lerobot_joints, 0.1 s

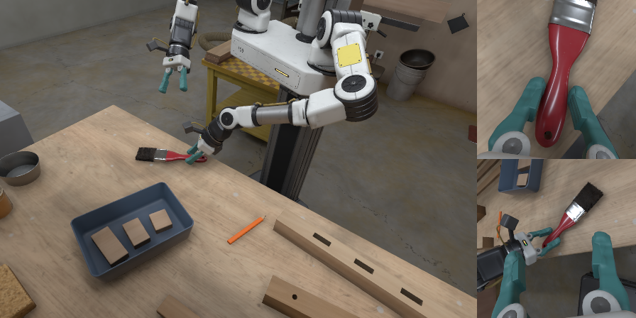R joints 4 28 6 132 119 33 55, 459 -70 183, 53 52 -68, 32 -86 -40, 72. L joints 54 99 60 111 44 -33 40, 482 59 19, 46 -40 -79, -66 -75 0, 25. Torso joints 803. Camera 853 624 630, -53 -52 -67, -76 65 10
{"right_j1.pos": 3.8, "right_j2.pos": 27.7, "right_j3.pos": 5.5, "right_j4.pos": 132.4, "right_j5.pos": 119.2, "right_j6.pos": 33.1, "right_j7.pos": 55.2, "right_grip.pos": 100, "left_j1.pos": 53.8, "left_j2.pos": 99.1, "left_j3.pos": 59.6, "left_j4.pos": 110.8, "left_j5.pos": 43.5, "left_j6.pos": -33.2, "left_j7.pos": 40.4, "left_grip.pos": 34, "t1.pos": 803.5}

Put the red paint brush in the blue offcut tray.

{"right_j1.pos": 3.8, "right_j2.pos": 27.7, "right_j3.pos": 5.5, "right_j4.pos": 132.4, "right_j5.pos": 119.3, "right_j6.pos": 33.1, "right_j7.pos": 55.2, "right_grip.pos": 100, "left_j1.pos": 54.3, "left_j2.pos": 95.1, "left_j3.pos": 61.3, "left_j4.pos": 112.4, "left_j5.pos": 48.1, "left_j6.pos": -33.1, "left_j7.pos": 39.6, "left_grip.pos": 1, "t1.pos": 803.6}
